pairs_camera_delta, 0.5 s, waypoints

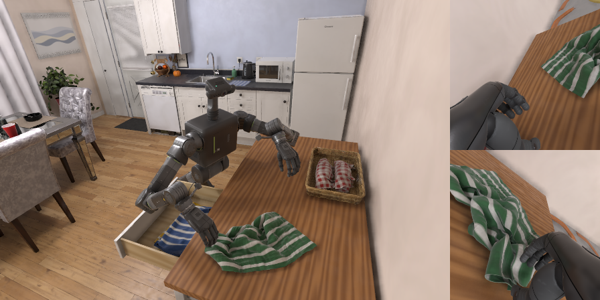R -65 347 973, 17 90 40, 79 12 -60, 38, tips 15 20 124, 21 73 125, 4 74 125, -12 74 121, -27 76 109. L 289 102 1161, 12 92 36, -38 -29 88, 47, tips 15 -16 124, 21 -78 125, 4 -78 125, -12 -78 122, -27 -81 109. Base. Camera 1674, -6 -88 -48

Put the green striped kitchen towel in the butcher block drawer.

R: position x=+10 y=-50 z=-25 rotation rx=-0.1 ry=-3.0 rz=-1.7 grip=+1 thumb thumb_x=+0 thumb_y=+0 thumb_z=+0 index index_x=+0 index_y=+1 index_z=+0 middle middle_x=+0 middle_y=+0 middle_z=+0 ring ring_x=+0 ring_y=+0 ring_z=+0 little little_x=-1 little_y=+0 little_z=+0 | L: position x=+1 y=+0 z=+0 thumb thumb_x=+0 thumb_y=+0 thumb_z=+0 index index_x=+0 index_y=+1 index_z=+0 ring ring_x=+0 ring_y=+1 ring_z=+0 little little_x=+0 little_y=+0 little_z=+0 | base forward=+0 left=+0 turn_left=+0.0
